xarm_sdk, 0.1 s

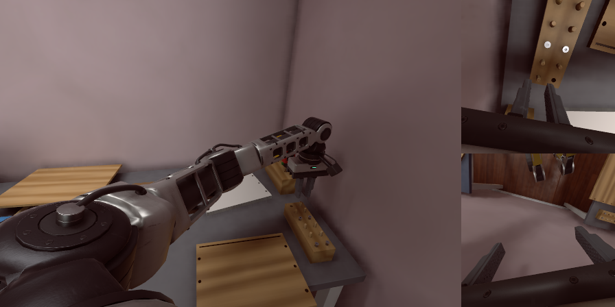R 311 -169 1297, 0 0 -100, 0 100 0, 110. L 576 335 856, -1 0 -100, -89 46 1, 22. Base. Head 53 27. Camera 95 73 1246, 54 71 -45, 80 -60 0
right.set_servo_cartesian([311.1, -168.7, 1296.7, 180.0, 0.0, 180.0])
right.set_gripper_position(850)
left.set_servo_cartesian([575.6, 334.9, 855.7, 179.7, -0.1, -117.5])
left.set_gripper_position(170)
base.move(0.0, 0.0, 0.0)
head.move(53.1, 26.8)

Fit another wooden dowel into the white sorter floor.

left.set_servo_cartesian([575.4, 334.8, 855.1, 179.9, 0.2, -117.3])
head.move(52.9, 26.9)
